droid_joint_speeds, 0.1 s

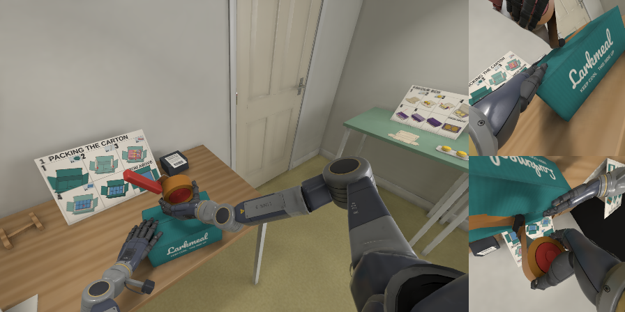R joints 30 80 -119 88 -34 -26 8, 631 -23 231, 100 9 3, -7 86 -50, 96, tips 17 -9 123, 21 106 123, 2 106 126, -14 102 123, -28 101 104. L joints -60 27 89 79 36 -47 -79, 574 122 46, 42 -18 -89, -82 34 -45, 30, tips 57 -104 74, 27 -144 96, 5 -153 102, -18 -145 98, -40 -123 85. Torso joints 659. Base. Head -20 36. Camera 113 -31 737, 76 -28 -58, -34 -94 0

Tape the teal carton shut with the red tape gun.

[-0.01, 0.18, -0.03, 0.08, 0.32, 0.02, 0.02, 0.10, 0.000, 0.000, 0.000, 0.000, 0.000, 0.000, 0.000, 0.000, 0.000, 0.000, 0.000, 0.000, 0.000, 0.000, 0.000, -0.01, 0.00, 0.00, 0.00, 0.00, 0.00, 0.00, 0.85, 0.000, 0.000, 0.000, 0.000, 0.000, 0.000, 0.000, 0.000, 0.000, 0.000, 0.000, 0.000, 0.000, 0.000, 0.000, 0.000, 0.000, 0.000, 0.00, 0.00, 0.00]
